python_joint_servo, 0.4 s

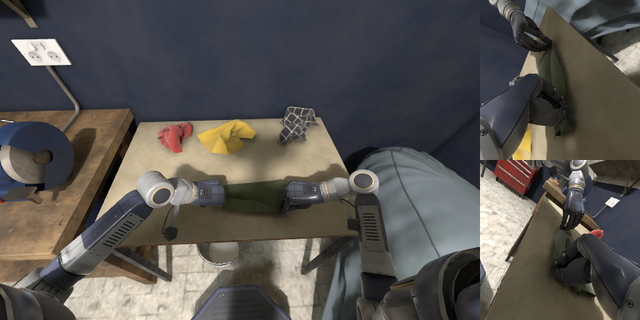R joints 78 19 -65 98 77 -98 -77, 377 -161 826, 5 36 -93, 15 92 37, 0, tips 13 42 124, 24 45 124, 4 51 127, -12 47 121, -28 49 109. L joints 61 42 -94 111 56 -62 -53, 415 63 825, 37 -1 -93, 0 100 -1, 0, tips 15 -40 124, 20 -54 125, 3 -49 126, -13 -47 122, -28 -49 110. Torso joints 545. Base. Head -3 50. Camera 109 -4 1402, 64 -3 -77, -5 -100 0
right.servo_j([1.368, 0.332, -1.138, 1.709, 1.352, -1.713, -1.336])
right.gripper.move(0.000)
right.move_thumb(0.013, 0.042, 0.124)
right.move_index(0.024, 0.045, 0.124)
right.move_middle(0.004, 0.051, 0.127)
right.move_ring(-0.012, 0.047, 0.121)
right.move_little(-0.028, 0.049, 0.109)
left.servo_j([1.068, 0.727, -1.646, 1.935, 0.981, -1.085, -0.927])
left.gripper.move(0.000)
left.move_thumb(0.015, -0.040, 0.124)
left.move_index(0.020, -0.054, 0.125)
left.move_middle(0.003, -0.049, 0.126)
left.move_ring(-0.013, -0.047, 0.122)
left.move_little(-0.028, -0.049, 0.110)
torso.move(0.545)
base.move(0.000, 0.000, 0.000)
head.move(-0.054, 0.872)

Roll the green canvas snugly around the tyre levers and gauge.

right.servo_j([1.420, 0.291, -1.150, 1.733, 1.325, -1.753, -1.354])
right.move_thumb(0.018, 0.064, 0.115)
right.move_index(0.020, 0.036, 0.119)
right.move_middle(0.004, 0.041, 0.122)
left.servo_j([1.068, 0.727, -1.646, 1.932, 0.983, -1.085, -0.928])
left.move_thumb(0.017, -0.061, 0.116)
left.move_index(0.020, -0.042, 0.121)
left.move_middle(0.005, -0.041, 0.122)
left.move_little(-0.028, -0.050, 0.109)
